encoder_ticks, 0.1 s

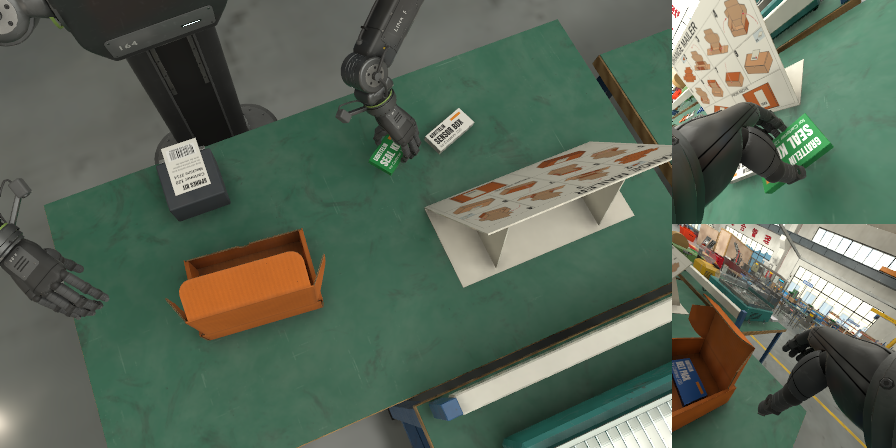R joints 39 81 -36 123 78 -35 22, 502 -251 1101, 28 34 -90, 85 34 39, 74, tips 12 -4 105, 18 83 106, 3 83 106, -11 83 103, -23 82 89. L joints 55 82 -91 130 21 -66 103, 400 345 877, 3 -5 -100, -85 -52 0, 52, tips 14 -7 105, 17 -72 105, 3 -72 105, -11 -72 102, -23 -68 92. Torso joints 763. Base. Camera 809 28 1927, -28 13 -95, 41 91 0
2492,2974,1637,3449,2936,1647,2300,74,12,-4,105,18,83,106,3,83,106,-11,83,103,-23,82,89,2671,2982,1014,3525,2285,1298,3222,52,14,-7,105,17,-72,105,3,-72,105,-11,-72,102,-23,-68,92,763,0,0,2048

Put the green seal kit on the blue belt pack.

2492,2975,1637,3450,2936,1648,2300,74,12,-4,105,18,83,106,3,82,106,-10,83,103,-23,83,88,2673,2974,1016,3533,2280,1292,3218,37,14,-31,101,17,-59,105,4,-62,104,-11,-69,102,-23,-68,92,763,0,0,2048
